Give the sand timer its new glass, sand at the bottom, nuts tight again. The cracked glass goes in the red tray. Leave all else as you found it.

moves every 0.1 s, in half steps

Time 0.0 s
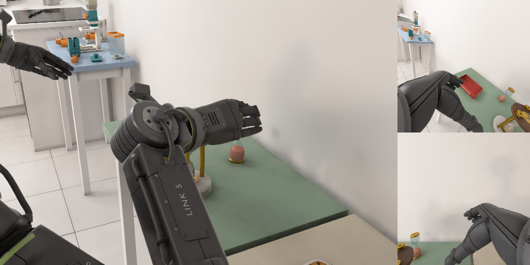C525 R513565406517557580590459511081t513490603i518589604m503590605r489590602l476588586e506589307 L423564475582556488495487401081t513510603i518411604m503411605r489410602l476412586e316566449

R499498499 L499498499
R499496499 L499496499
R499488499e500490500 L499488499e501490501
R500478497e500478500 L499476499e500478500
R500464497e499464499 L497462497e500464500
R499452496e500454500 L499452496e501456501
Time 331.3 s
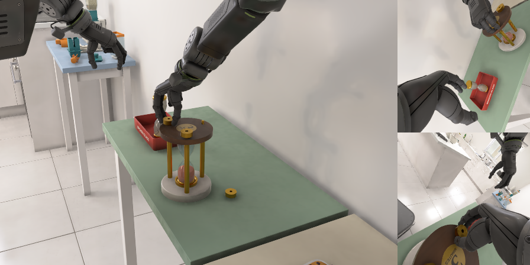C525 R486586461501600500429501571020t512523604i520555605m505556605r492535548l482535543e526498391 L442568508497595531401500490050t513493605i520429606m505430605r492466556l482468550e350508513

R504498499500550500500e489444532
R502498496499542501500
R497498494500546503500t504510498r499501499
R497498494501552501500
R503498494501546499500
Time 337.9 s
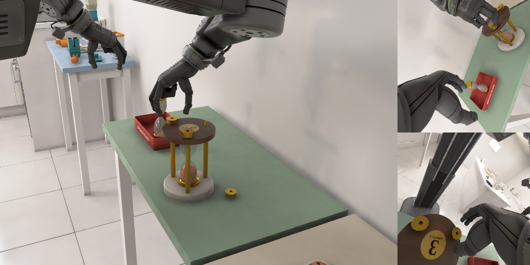C525 R488581462500600500401500488046t513510604i520569605m506569606r491534555l482533550e521514398 L442568508497595531401500490050t513493605i520429606m505430605r492466556l482468550e350508513

R494514500t500508501i500493500m500492500
R494522500t500512500i500488500m500487500
R496524498t500511500i500488500m500487500
R499520499t500502499i500498499m500498499
R500514497t500507498i500496499m499497498r500500499l501500499
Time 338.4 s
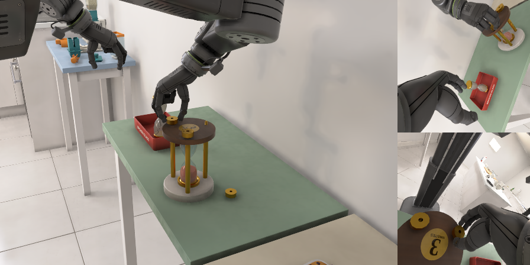C525 R487585462500600500401500488024t513520604i520558605m506557605r491534555l482533550e520516399 L442568508497595531400500490050t513493605i520429606m505430605r492466556l482468550e350508513

R500508497t501509498m499497498r500500498l501500498
Rt501510498i500495499m500496499
Rt501510498i499495499m500497499r500500498l501500498
Rt501511497i499494499m500496499r500500498l501500498
R500500497500502500500r500500498
Rr500500498l500500498
Rr500500498l500500498
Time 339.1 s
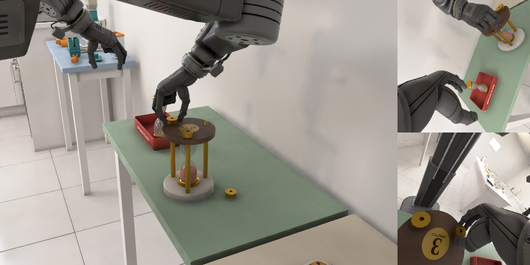C525 R487586462500600500401500489020t513523604i520556605m505555604r492534551l483533546e520516399 L442568508497595531400500490050t513493605i520429606m505430605r492466556l482468550e350508513

R497500497500502500500
R497500497500504500500r500501498l500501498
R499500496500506500500
R500500497500518500500
R500500497500530500500r500501498l500501499
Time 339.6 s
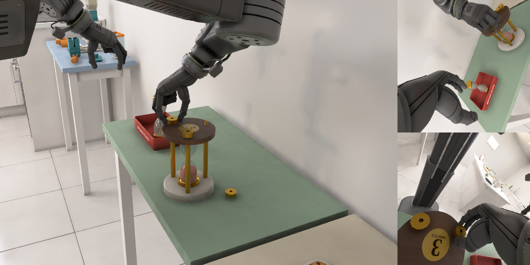C525 R487586462500600500400500493020t512522604i520556605m505554604r492535549l482534543e520516398 L442568508497595531400500490050t513493605i520429606m505430605r492466556l482468550e350508513

R502500496500542500500
R502500496500546500500
R503500497500548500500
R503500497500546500500t505510498r500501500
R503500497500534500500
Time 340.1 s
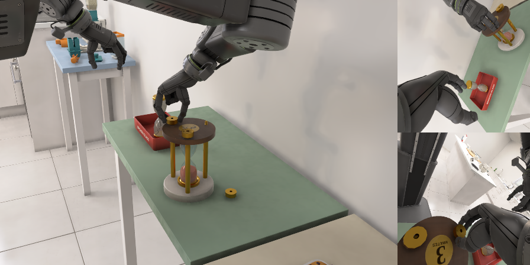C525 R488586462500600500403500524019t510524603i520556605m505555605r492536547l482535543e523516391 L442568508497595531401500490050t513493605i520429606m505430605r492466556l482468550e350508513

R502500496
hold
Rt507509498i498493498m500495498
hold
hold
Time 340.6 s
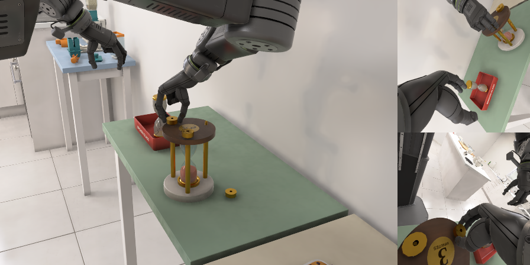C525 R488586462500600500405500532019t511524604i520557605m505555604r492536547l482535543e524516389 L442568508497595531401500490050t513493605i520429606m505430605r492466556l482468550e350508513

R500500494500530500500
R500500494500556500500e512488464
R500500494501556501500
hold
R500500494501514501500
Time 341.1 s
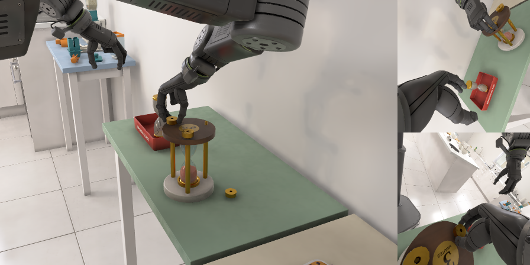C525 R488586462500600500416500555019t511524604i520557605m505555604r492536547l482535543e525515384 L442568508497595531400500490050t513493605i520429606m505430605r492466556l482468550e350508513

hold
Rt508509498i499492498
hold
R500500494500518497500
R500500494500548497500e509478486
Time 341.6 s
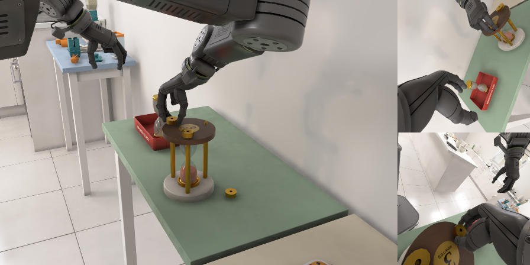C525 R488586462500600500418500557019t512524604i521557605m505555604r492536547l482535543e525515384 L442568508497595531400500490050t513493605i520429606m505430605r492466556l482468550e350508513

R500500494500560500500
R499500493501546501500
hold
hold
hold
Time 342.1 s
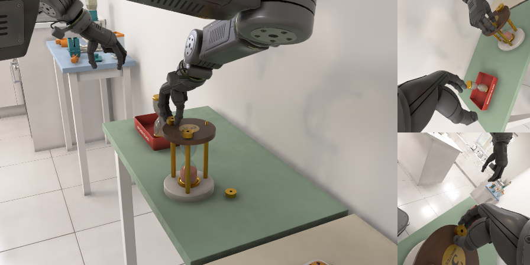C525 R488586461500600500436500577020t515523604i521556605m505556604r492536547l482535543e527511381 L442568508497595531400500490050t513493605i520429606m505430605r492466556l482468550e350508513

R500498497t503510498
Rt502507499i498495499m500496499
Rt501503500i499498500m500499500
Rt501500500i500501500m500501500
Rt501499500i500501500m500501500
R499498499t501498500i500502500m500502500
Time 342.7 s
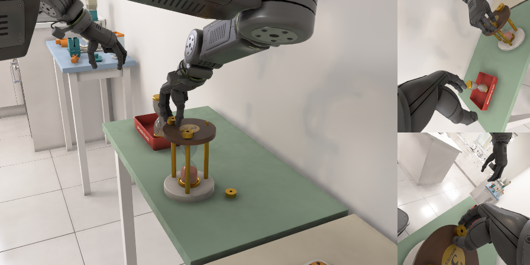C525 R488586461500600500436500577024t515521605i520558606m505557605r492536547l482535543e527511381 L442568508497595531400500490050t513493605i520429606m505430605r492466556l482468550e350508513

R500482497500502500500t500498500i500502500m500502500
R504466496500506500500t500495500i500506500m500506500r500499501l500500501
R523460492500516500500t499490500i500510500m500510500r500500503l501498502
R547464486500528500500r500499504l500499504
R578476481500538500500t499494500l500499503e508478451
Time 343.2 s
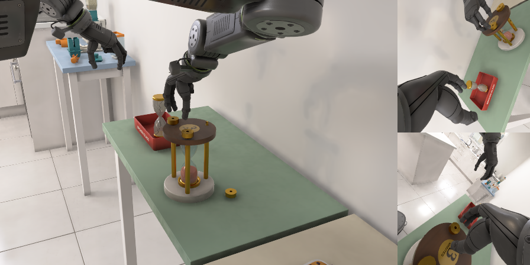C525 R493580460500600500445500583043t514512605i520568606m505568605r492535551l482533546e528508378 L442568508497595531400500490050t513493605i520429606m505430605r492466556l482468550e350508513

R607486479500544500500t499497500r500498504e507478446
R619506480500546500500l500500503
R619526480500546500500r500499503
R601552476500546500500
R579572469501548499500
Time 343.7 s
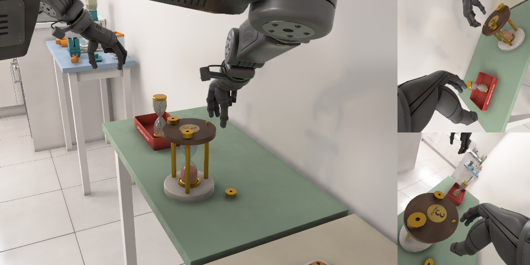C525 R516584456499600500474500597046t513510605i520568606m505568605r492534555l482533549e528507368 L442568508497595531400500490050t513493605i520429606m505430605r492466556l482468550e350508513

R553592463500548497500r500500501l501500501
R534606460500548497500
R518618461501546499500
R509624466501546499500
R502618473501542499500
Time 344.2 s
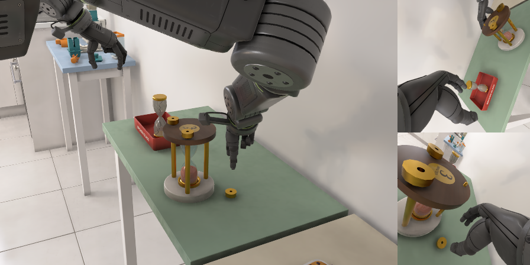C525 R522607449500600500508500600046t513510605i520568606m505568605r492534556l482533550e525520364 L442568508497595531400500490050t513493605i520429606m505430605r492466556l482468550e350508513

R499602482500536500500
R497572489501526499500
R496544496501516499500
R496526498
R496518498500506500500
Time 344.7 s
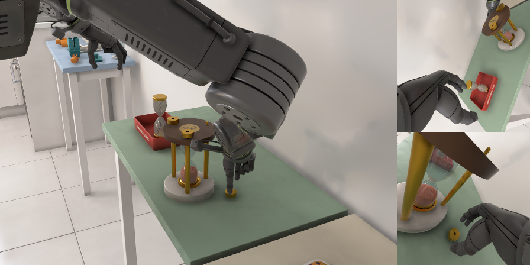C525 R522620447500600500522500597046t513510605i520568606m505568605r492534556l482533550e519533363 L442568508497595531400500490050t513493605i520429606m505430605r492466556l482468550e350508513

hold
R499506499
hold
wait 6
R497498500
hold
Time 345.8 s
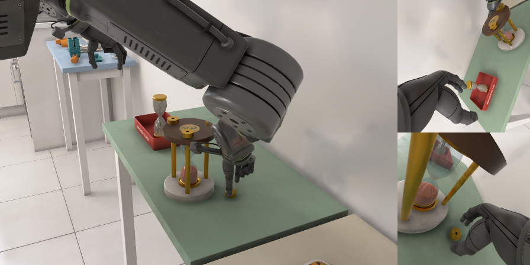C525 R522621447499600500524500597046t513510605i520568606m505568605r492534556l482533550e518534363 L442568508497595531400500490050t513493605i520429606m505430605r492466556l482468550e350508513

hold
R499498499
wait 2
R500506500t500505500i500495500m500495501
R500514500
R500522500i500495500m500495500
R500524500t500504500i500494500m500494500
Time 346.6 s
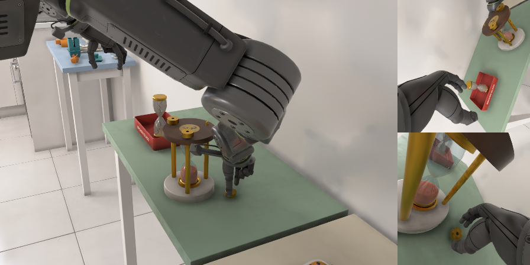C525 R522623448499600500524500597037t513514605i520564606m505563606r492534556l482533550e517535364 L442568508497595531400500490050t513493605i520429606m505430605r492466556l482468550e350508513

R499520499t499505500i500494500m500494500
R499514499i500494500m500494500
Rt500505500i500494500m500494500
R499502499t500505500i500494500m500494500
Rt500506500i499494500m500494500
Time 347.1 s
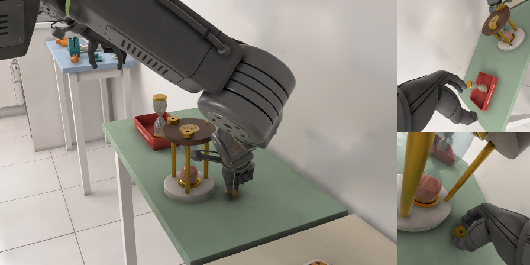C525 R522626448499600500524500597022t513520605i521555606m505554606r492534556l482533550e517537365 L442568508497595531400500490050t513493605i520429606m505430605r492466556l482468550e350508513

Rt500503499i499498499m500498499
Rt501510498i499496499m500497498r500500499l500500499
Rt502516496i499493498m500494497r500500497l500500498
Rt502519494i499491497m500492496
R499496499r500500497l500500498
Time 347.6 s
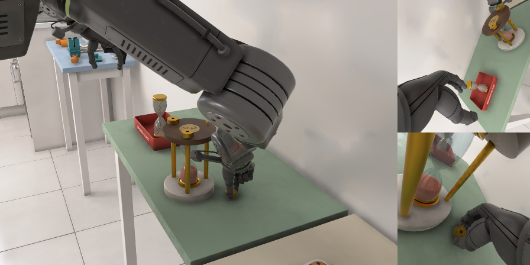C525 R522626448499600500524500597019t513521605i520554606m505553605r492534553l482533548e516537365 L442568508497595531400500490050t513493605i520429606m505430605r492466556l482468550e350508513

R499484499501498499500t501518495i498489497m500491497l500500498
R497464500501496499500r500500498
R497432506500490500500r500500498l501501498
R498404510500482500500e540428498
R498380516500474500500m499491496r500500498l500500498
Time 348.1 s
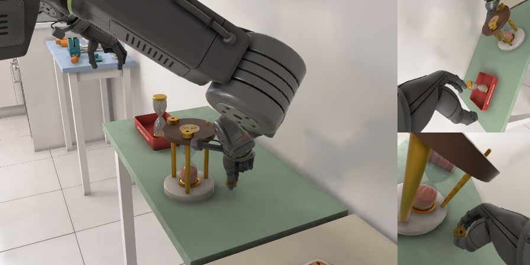C525 R522617449500600500519500598019t512521605i520553606m506553606r492534550l483534545e520531364 L442568508497595531400500490050t513493605i520429606m505430605r492466556l482468550e350508513

R497372517500468500500
R495376518499462501500
R491390517499456501500t503519495r500501499l500501499
R490408515499454501500
R486426514500452500500
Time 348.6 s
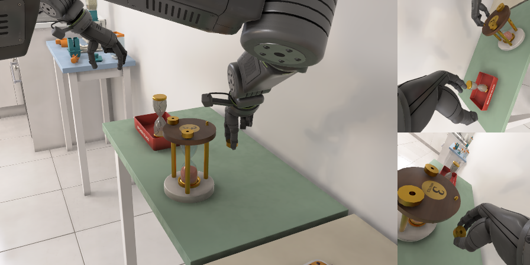C525 R521593453500600500493500600019t512521605i520553606m505553605r492534548l482535543e527512365 L442568508497595531401500490050t513493605i520429606m505430605r492466556l482468550e350508513

R483442511500452500500r499501499l500501499
R480454511500452500500
R478462512500452500500
R476468512500452500500
R474472511501452501500m500492497r500501499e499506525
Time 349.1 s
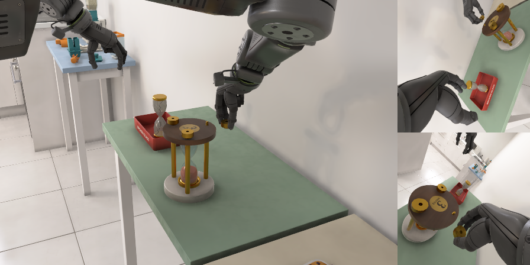C525 R518584455501600500460500592019t513521605i520553606m505553605r491535547l482535543e528508368 L442568508497595531400500490050t513493605i520429606m505430605r492466556l482468550e350508513

R474476511501452501500e499506528
R474480511501452501500e498508532
R474484511500452500500e498506538
R474486511500452500500e496510540
R477488511500452500500e495510541
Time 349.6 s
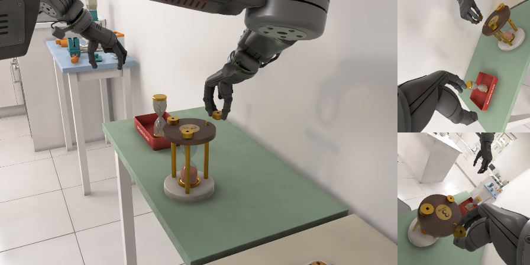C525 R513580458500600500431500573019t513521605i520553606m505553606r491536547l482536542e528509374 L442568508497595531401500490050t513493605i520429606m505430605r492466556l482468550e350508513

R479488509500452500500
R480492508500452500500
R481494507500452500500
R483496505500454500500
R487498504500454500500
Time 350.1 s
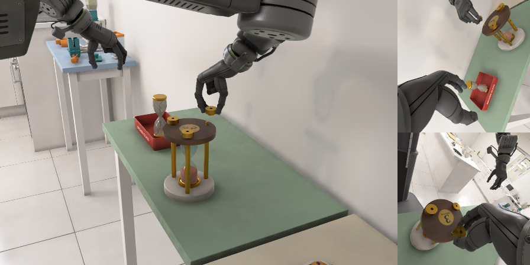C525 R509579460500600500411500545019t513521605i520553606m505553606r491536547l482536542e527511382 L442568508497595531401500490050t513493605i520429606m505430605r492466556l482468550e350508513

R490500504500456500500
R493500501500464500500
R494500500500474500500
R497500497499486499500
hold
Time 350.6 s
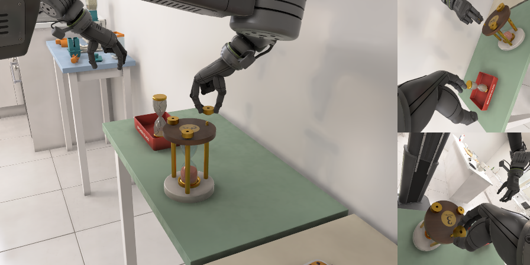C525 R508579461500600500403499523019t513521605i520553606m505553606r491536547l482536542e525512388 L442568508497595531400500490050t513493605i520429606m505430605r492466556l482468550e350508513

hold
hold
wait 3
R496512498
R496524498e495508513
R494530497
